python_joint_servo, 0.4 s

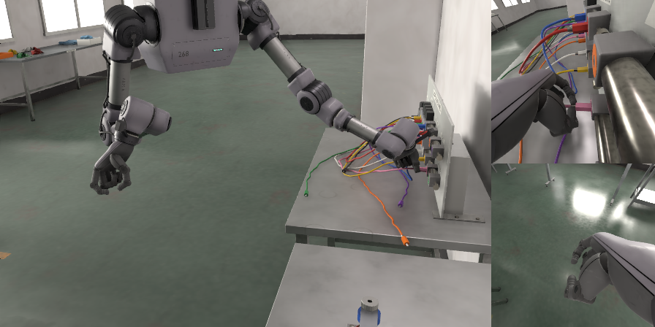R joints -23 5 136 -26 -110 138, 267 -391 217, 53 -9 -85, -64 -69 -33, 12, tips 15 28 108, 23 65 109, 5 43 74, -11 40 66, -27 38 60. L joints 30 20 38 -21 -83 153, 460 613 83, 27 34 -90, 87 -49 7, 0, tips 13 -39 108, 22 -55 111, 5 -45 63, -12 -43 56, -28 -41 51. Torso joints 643. Base. Camera 1391 -731 710, -78 52 -35, 57 82 -4
right.servo_j([-0.393, 0.095, 2.369, -0.453, -1.920, 2.410])
right.gripper.move(0.012)
right.move_thumb(0.015, 0.028, 0.108)
right.move_index(0.023, 0.065, 0.109)
right.move_middle(0.005, 0.043, 0.074)
right.move_ring(-0.011, 0.040, 0.066)
right.move_little(-0.027, 0.038, 0.060)
left.servo_j([0.524, 0.355, 0.667, -0.367, -1.446, 2.667])
left.gripper.move(0.000)
left.move_thumb(0.013, -0.039, 0.108)
left.move_index(0.022, -0.055, 0.111)
left.move_middle(0.005, -0.045, 0.063)
left.move_ring(-0.012, -0.043, 0.056)
left.move_little(-0.028, -0.041, 0.051)
torso.move(0.643)
base.move(0.000, 0.000, 0.000)

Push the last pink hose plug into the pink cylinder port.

right.servo_j([-0.396, 0.100, 2.370, -0.448, -1.920, 2.414])
left.servo_j([0.490, 0.353, 0.716, -0.357, -1.462, 2.661])
left.move_thumb(0.017, -0.048, 0.102)
left.move_index(0.020, -0.040, 0.102)
left.move_ring(-0.012, -0.043, 0.055)
